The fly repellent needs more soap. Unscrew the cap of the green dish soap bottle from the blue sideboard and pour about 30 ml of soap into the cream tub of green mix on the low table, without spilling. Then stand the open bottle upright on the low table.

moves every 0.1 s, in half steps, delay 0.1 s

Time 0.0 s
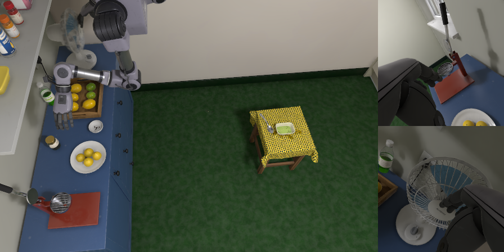C560 R351794597500600500400500492096t515488623i526605624m505606625r484606622l460602603e454756616 L351783426486599493501507600096t515512623i526395624m505394625r484394622l460398603e426775476

hold
B500503500
B500511500
B500522500
B500533500
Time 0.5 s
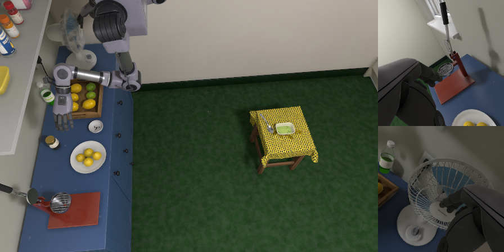C560 R351793594500600500400500492096t515488623i526605624m505606625r484606622l460602603e454756614 L351783424486599493501507600096t515512623i526395624m505394625r484394622l460398603e427775474

B499543499
B499552499
B499558500
B500563500
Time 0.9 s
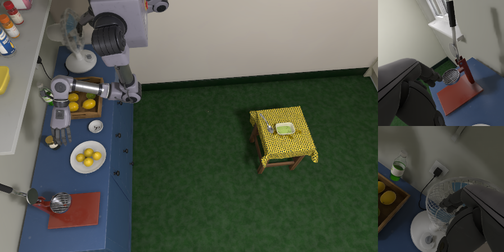C560 R353794575500600500400500492096t515488623i526605624m505606625r484606622l460602603e456756596 L353783404486599493501507600096t515512623i526395624m505394625r484394622l460398603e428775456

B500565499
B500566499
B499565499
B499562500
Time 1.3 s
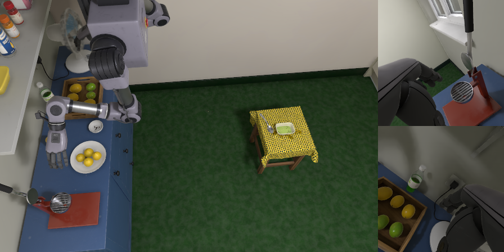C560 R355794546500600500400500492096t515488623i526605624m505606625r484606622l460602603e459756568 L355783375486599493501507600096t515512623i526395624m505394625r484394622l460398603e430775428

B499557500
B500550500
B500542499
B500532499
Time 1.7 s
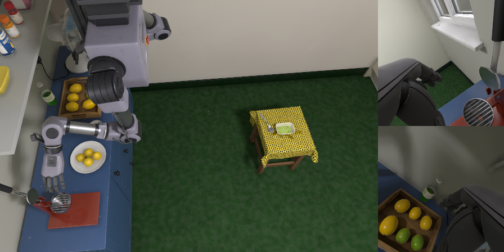C560 R358794522500600500400500493096t515488623i526605624m505606625r484606622l460602603e461756543 L357783351486599493501507600096t515512623i526395624m505394625r484394622l460398603e433775403

B499521500
B500511500
hold
hold
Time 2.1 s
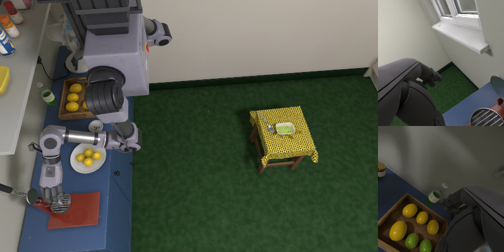C560 R359794514500600500400500493096t515488623i526605624m505606625r484606622l460602603e462756532 L357783343486599493501507600096t515512623i526395624m505394625r484394622l460398603e434775392

hold
hold
hold
R498500500498502500500
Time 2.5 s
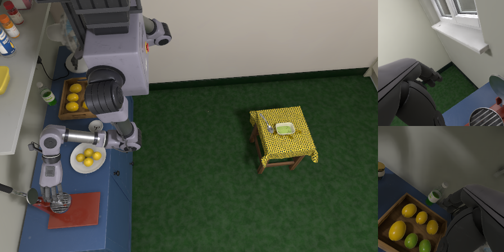C560 R358794514500600500400500493096t515488623i526605624m505606625r484606622l460602603e462756532 L357783344486599493501507600096t515512623i526395624m505394625r484394622l460398603e433775393

R488500501493510506500t500503501i500497501m500496500r500496500l501497501 L505504505500506502500t500497501i500503501m500504500r500504500l501503501
R478498501488518511500t500510503i500495502m500497501 L511508510503512503500t500490503i500505502m500503501
R473498500485522514500t500501500i500499500m500499500r500499500l500501500 L516512515505516503500t500499500i500501500m500501500r500501500l500499500
R471500499483524515500t500503501i500499501m500499500r500499500l500500501 L516512517503518503500t500497501i500502501m500501500r500501500l500500501
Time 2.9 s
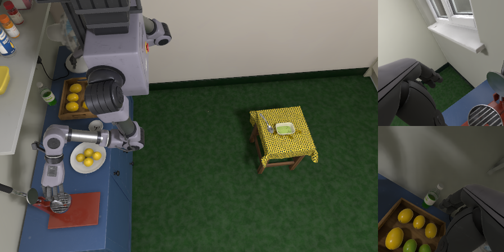C560 R355793514494600494400494502095t515493625i526602626m505604626r484603622l461599604e462756532 L359784345484599496507506600094t515507625i526398626m505397626r484397622l461401604e437775393

R471500501483524515500t500497499l500498502 L517514520503520505500t500503499i500499499l501502502
R473500500483524515500r500499500l500498501 L519516520505522505500l500502501
R473500500483522515500 L521516519505522505500
R471500499483524515500 L521516519505522505500i500499500
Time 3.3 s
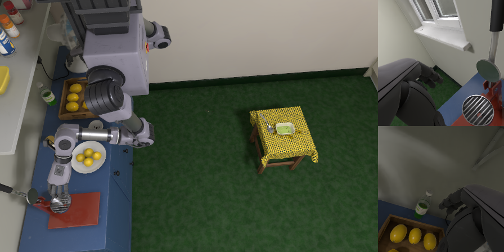C560 R348793514481597483403485521096t515492624i526602625m505603625r484602622l461598605e462758529 L363787350481598501523503597095t515508624i525399625m505397625r484398622l461402605e447773397

R471500501483524515500 L520518524506524507500
R473500498483524515500 L519518520506524507500
R473500500483524515500 L522518521505522505500
R471500499483524515500 L519516520505522505500
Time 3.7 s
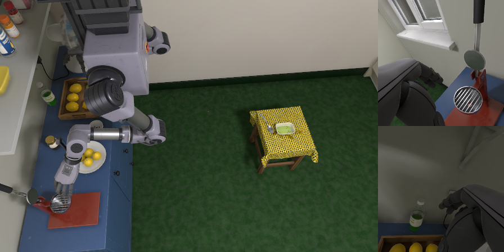C560 R341793513467591475411479541096t515491624i526602625m505603625r484602622l461599605e461761522 L367791354478597509539501592096t515509624i526398625m505397625r484398622l461401605e460769398

R471500499483524515500 L520516522505524505500
R473502498483524513500 L521516519505524505500
R471502499483524515500 L521518519506522507500
R473500498485524514500 L519516520506522507500
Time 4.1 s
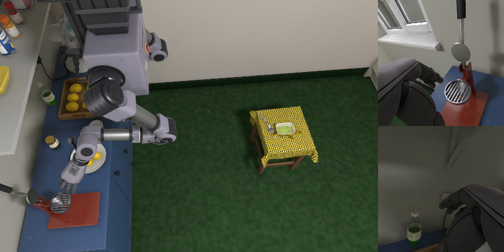C560 R334793513453583470422477559096t515491624i526602625m505603625r484602622l461599605e458765514 L371795359477596516555499583096t515509624i526398625m505397625r484398622l461401605e472763396

R473500498485524514500 L519516520505522505500
R471502499483524515500 L519516520505524505500
R471502499483524515500 L520518522505524505500
R472500497483524515500 L519516520505522505500
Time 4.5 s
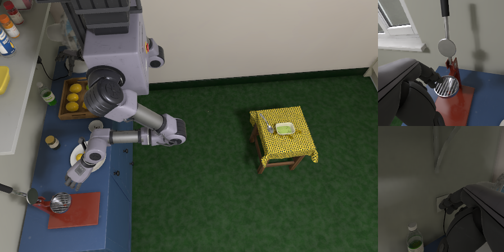C560 R328793513439574470437478574096t515491624i526602625m505603625r484602622l461599605e454768506 L376798364476594524569499572096t515509624i526398625m505397625r484398622l461401605e482757391

R470500497483524515500 L519516520505522505500
R472502497483524513500 L517516518505520505500
R470502497483524515500 L515514517505518505500
R470500497483524515500 L514512515505518505500
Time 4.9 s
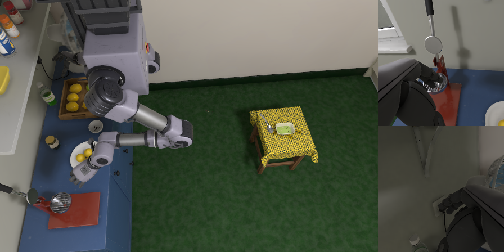C560 R321792512427563474454483587096t515491624i526602625m505603625r484602622l461599605e449771499 L380802369478592531580499560096t515509624i526398625m505397625r484398622l461401605e489751385

R472500497483522515500 L514510513503516503500
R472500497483522515500 L511508510503512503500
R473500498483522513500 L508508508502510501500
R475500498484520512500 L506506507502508501500
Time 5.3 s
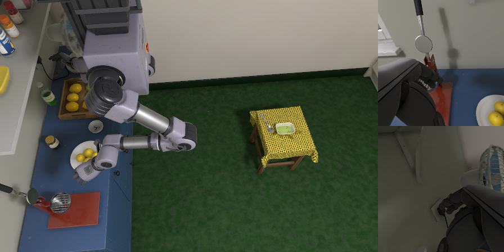C560 R314792512417552480471491595096t515491624i526602625m505603625r484602622l461599605e443773495 L382804372479591536586500551096t515509624i526398625m505397625r484398622l461401605e493747380

R483500498492514508500
hold
hold
hold
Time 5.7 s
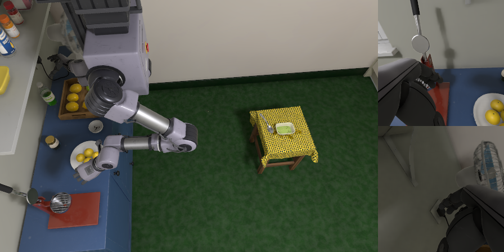C560 R311792512413547485480495598096t515491624i526602625m505603625r484602622l461599605e438773492 L383805372479590537587500549096t515509624i526398625m505397625r484398622l461401605e494746379

hold
L500502500
R500506500 L500506500
R500516500e500516502 L500516500e500516500
R500526500e502530500 L500526500e501530498
R500536500e502540500 L500536500e502538500
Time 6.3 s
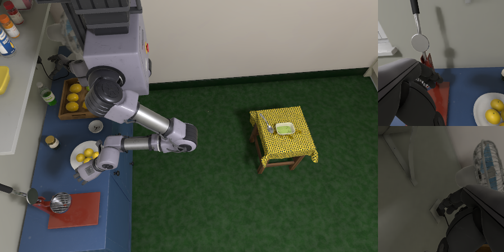C560 R311794512413547484480495598096t515491624i526602625m505603625r484602622l461599605e438775492 L383806372479590537587500549096t515509624i526398625m505397625r484398622l461401605e494748379

R500544500e500540502 L500544500e500542500
R500554500e501542506 L500554500e497546503
R500548500e501540504 L500548500e499542502
R500542500e500540502 L500542500e500540500
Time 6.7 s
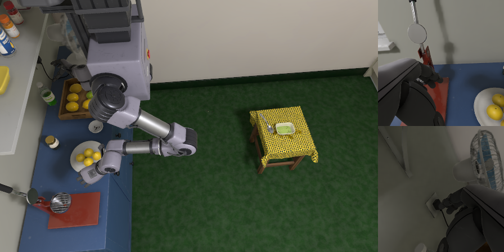C560 R311803512413547484480495598096t515491624i526602625m505603625r484602622l461599605e438783493 L383816372479591537587500549096t515509624i526398625m505397625r484398622l461401605e493757379

R500540500e500540500 L500540500e500540500
R500538500e502540500 L500536500e500538500
R500540500e500540500 L500538500e500540500
R500538500e502540500 L500538500e500540500
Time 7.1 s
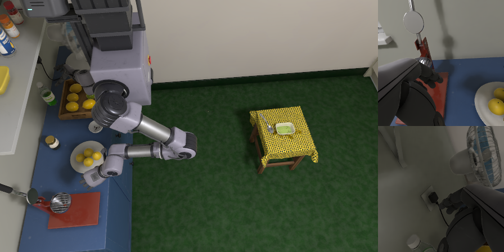C560 R311813512413547484480495598096t515491624i526602625m505603625r484602622l461599605e438792493 L383825372479590537587500549096t515509624i526398625m505397625r484398622l461401605e493766379

R500538500e500540500 L500540500e500540500
R500540500e500540500 L500540500e500540500
R500540500e500540500 L500538500e500540500
R500536500e500540500 L500536500e500538500
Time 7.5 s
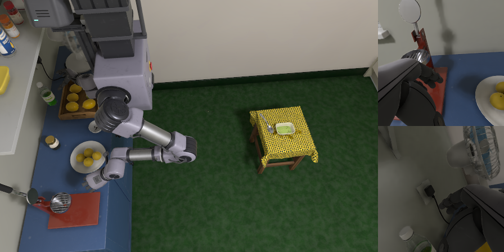C560 R311821512413547484480495598096t515491624i526602625m505603625r484602622l461599605e438801493 L383834372479590537587500549096t515509624i526398625m505397625r484398622l461401605e493774379

R500538500e502540500 L500538500e500540500
R500542500e500542500 L500542500e500542500
R500540500e500540500 L500540500e500540500
R500540500e500540500 L500540500e500540500
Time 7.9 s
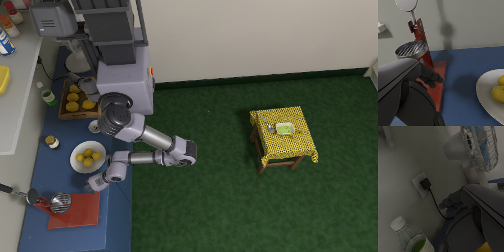C560 R311830512413547484480495598096t515491624i526602625m505603625r484602622l461599605e438810493 L383843372479590537587500549096t515509624i526398625m505397625r484398622l461401605e493783379

R500540500e500540500 L500540500e500540500
R500538500e502540500 L500538500e502540500
R500530500e501542496 L500530500e501538498
R500520500e501532496 L500520500e503528497
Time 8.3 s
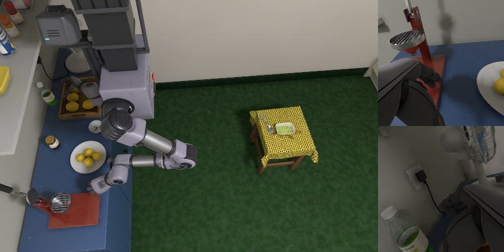C560 R311839512413547484480495598096t515491624i526602625m505603625r484602622l461599605e438819493 L383852372479590537587500549096t515509624i526398625m505397625r484398622l461401605e493792379

hold
hold
hold
hold
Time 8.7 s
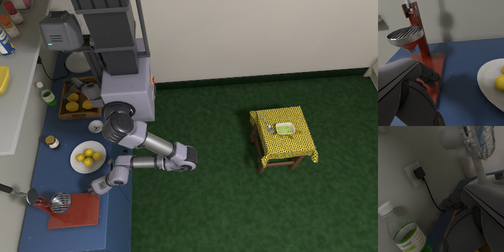C560 R311841512413547484480495598096t515491624i526602625m505603625r484602622l461599605e438823492 L383854372479590537587500549096t515509624i526398625m505397625r484398622l461401605e494796379

hold
R479506499t500501500i500499500m500499500r500499500
R456510498t500503501i500498500l500502499
R438510499t500504501r500498500l500499500
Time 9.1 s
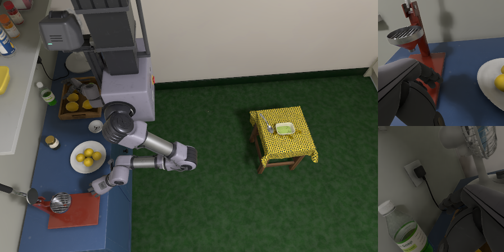C560 R308842512413547484480495598095t515492624i525601625m505602625r484602622l461599605e437823492 L383854372479591537587500549096t515509624i526398625m505397625r484398622l461401605e494796379

R430514499t500510502i500496501m500498500r500497500l501497502
R425520498500498498500t500502500i500498500m500497500l500501500
R423522496t500501500m500499500r500496500l500499501
R427524495t500508501i500494501m500497500l501497502
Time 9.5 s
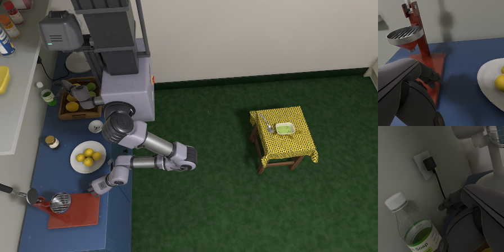C560 R293846511413547484479495598086t515498625i525597626m505600625r485599622l461599605e422825493 L383854372479590537587500549096t515509624i526398625m505397625r484398622l461401605e494796379

R435524494t500500499i500499500l500498501
R445524493500500500500t500500499i500498500m500495500r500498500l501497501
R453520495t500499500m500499500r500497500l501496502
R462518497t500498500i500501500m500499500r500499500l500501500
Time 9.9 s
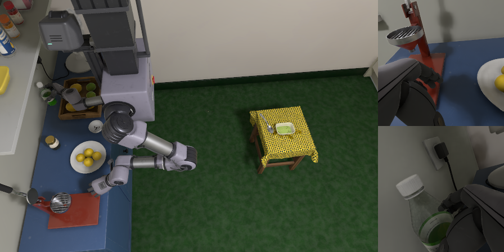C560 R279851510413547484479495598082t515499625i525595626m505596625r485596622l462595606e407824494 L383854372479590537587500549096t515509624i526398625m505397625r484398622l461401605e494796379

R472512497t500501500i500499500m500497500r500498500l500499500
R485508498t500509500i500496500m500497500l500498501
Rt501521500i499490501m500495500
Rt500497500i500502500m500499500
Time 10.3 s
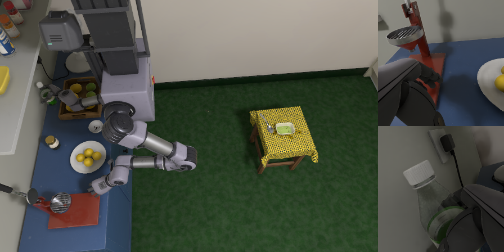C560 R273853509413547484479495598074t515504625i525592626m505594625r485594622l463592608e400822495 L383854372479590537587500549096t515509624i526398625m505397625r484398622l461401605e494796379

Rt500494499i500501499m500498500r500498500l500499500
Rt500494499i500501499m500496500r500495500l501496501
Rt500499499i500498499m500495500l501497501
Rt500503500i500496500m500495500r500495500l501495501
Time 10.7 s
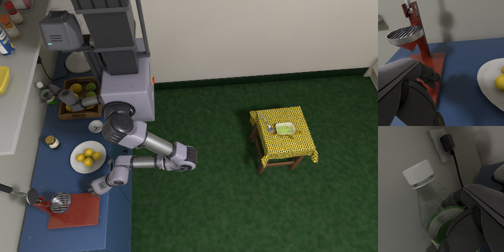C560 R274853509413547484479495598071t515504625i525591626m505590625r485590622l463589609e400822495 L383854372479590537587500549096t515509624i526398625m505397625r484398622l461401605e494796379

Rt500504500i500495500m500495500r500495500l501493501
Ri499495500m500495500r500495500
Rt500503500i500495500m500495500r500495500l501496500
Rt500503500i500495500m500495500r500495500l501497500
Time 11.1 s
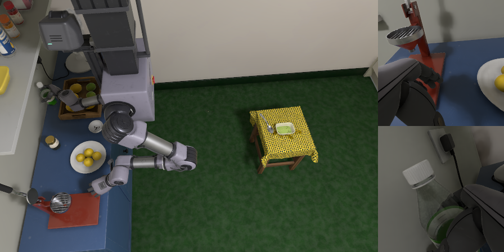C560 R274853509413547484479495598062t515508625i524585625m505584625r486584622l465582610e400822495 L383854372479590537587500549096t515509624i526398625m505397625r484398622l461401605e494796379

Rt500503500i500495500m500495500r500495500l501497500
Rt500503500i500495500m500495500r500495500l501497500
Rt500504500i500495500m500495500r500495500l501497500
Rt500504500i500495500m500495500r500495500l501497500
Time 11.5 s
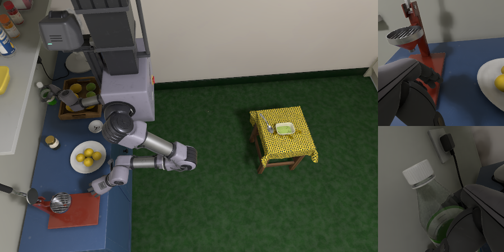C560 R274853509413547484479495598053t515511625i523579625m505578625r486578622l465579610e400822495 L383854372479590537587500549096t515509624i526398625m505397625r484398622l461401605e494796379

Rt500504500i500495500m500495500r500495500l501497500
Rt499500500i500495500m500495500r500499500l501497500
Ri500495500m500495500r500501500l500501500
Ri500495500m500495500
